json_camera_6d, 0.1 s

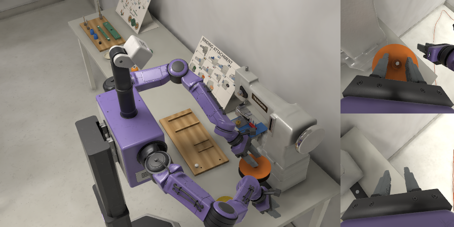R 448 412 1678, 67 57 48, -8 70 -71, 36. L 371 200 1719, 68 67 28, -38 66 -64, 45. Base. Camera 1627, -6 -71 -70
{"right": {"position": [0.448, 0.412, 1.678], "rotation": [0.740, -0.433, -0.515, -0.083, 0.701, -0.709], "gripper": 0.036}, "left": {"position": [0.371, 0.200, 1.719], "rotation": [0.621, -0.331, -0.711, -0.383, 0.663, -0.643], "gripper": 0.045}, "base": [0.000, 0.000, 0.000]}

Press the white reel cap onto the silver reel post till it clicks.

{"right": {"position": [0.398, 0.395, 1.709], "rotation": [0.769, -0.511, -0.385, 0.100, 0.690, -0.717], "gripper": 0.036}, "left": {"position": [0.352, 0.164, 1.733], "rotation": [0.658, -0.355, -0.664, -0.318, 0.668, -0.672], "gripper": 0.045}, "base": [0.000, 0.000, 0.000]}
